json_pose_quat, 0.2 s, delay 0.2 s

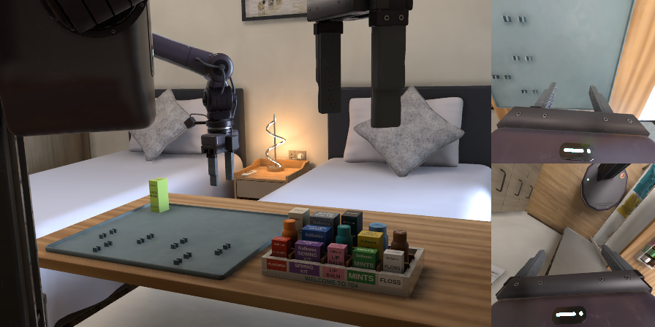R 290 -384 404, 0 0 -100, 0 100 0, 110. L 319 567 141, 0 0 -100, 66 75 0, 64. Base. Camera 105 -828 448, 19 96 -19, 98 -20 -4
{"right": {"position": [0.290, -0.384, 0.404], "rotation": [0.001, 0.000, -1.000, 0.000], "gripper": 0.110}, "left": {"position": [0.319, 0.567, 0.141], "rotation": [0.000, -0.354, -0.935, 0.001], "gripper": 0.064}, "base": [0.000, 0.000, 0.000]}

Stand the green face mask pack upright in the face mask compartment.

{"left": {"position": [0.264, 0.650, 0.141], "rotation": [0.002, -0.362, -0.932, -0.001]}}
